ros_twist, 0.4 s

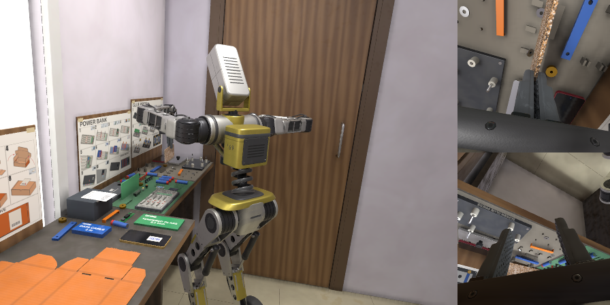R 345 -275 144, 27 38 -88, -96 14 -24, 52. L 537 41 139, -1 -6 -100, 71 70 -5, 3. Base. Camera -975 825 515, 76 -61 -23, -61 -79 7

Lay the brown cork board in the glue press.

right_twist: {linear: {x: 0.028, y: 0.101, z: 0.023}, angular: {x: -0.15, y: -0.29, z: 0.60}}
right_gripper: {position: 0.063}
left_twist: {linear: {x: -0.055, y: -0.079, z: 0.004}, angular: {x: -0.50, y: 0.42, z: 0.16}}
left_gripper: {position: 0.000}
cmd_vel: {linear: {x: 0.000, y: 0.000}, angular: {z: 0.000}}
